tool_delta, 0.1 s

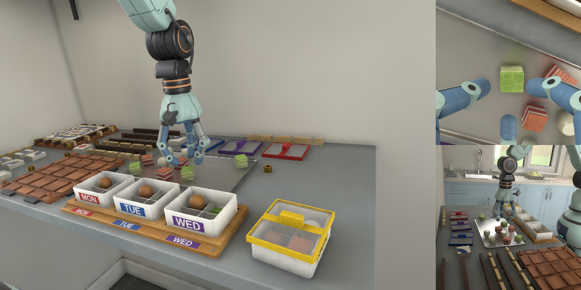R -95 232 585, 0 100 -1, -81 0 59, 42, tips 0 -29 147, 25 15 146, -25 14 147. Base. Camera 1146, -4 34 94, 99 11 0

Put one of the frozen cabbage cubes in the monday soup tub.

R500501503500500500499t500500500i500500500m500499500 B500500500
